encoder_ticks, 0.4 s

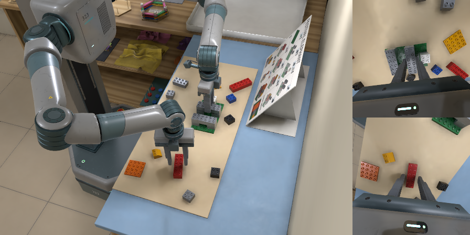R joints 94 49 -107 99 -89 76 -62, 615 -318 50, 0 0 -100, 93 37 0, 46. L joints 88 10 -97 85 88 -83 -99, 618 -34 54, 0 0 -100, -11 99 0, 30. Torso joints 644. Camera 1011 -942 1142, -34 56 -76, 90 43 -8
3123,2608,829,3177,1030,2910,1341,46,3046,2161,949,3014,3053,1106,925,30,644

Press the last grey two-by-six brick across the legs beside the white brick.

3123,2609,829,3178,1030,2910,1342,46,3049,2161,951,3016,3054,1103,928,0,644
